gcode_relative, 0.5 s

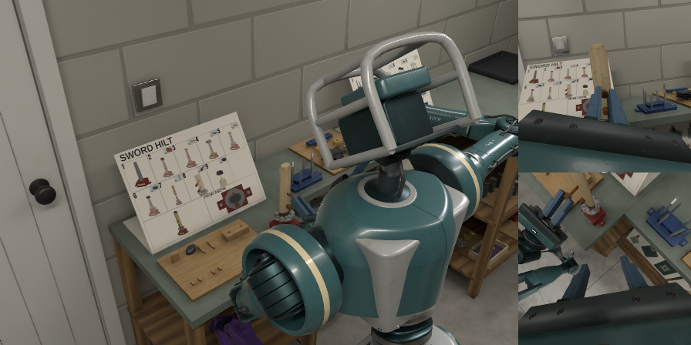R 390 -352 1007, 25 40 -88, 86 -51 0, 55. L 422 -170 958, 95 -11 29, -1 -94 -34, 11. Base. Camera -384 627 1791, 65 -53 -55, -64 -77 -1

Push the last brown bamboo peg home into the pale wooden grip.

T2 G91 G1 X18.1 Y-0.4 Z0.7 A0.4 B0.2 C0.0 S0.0
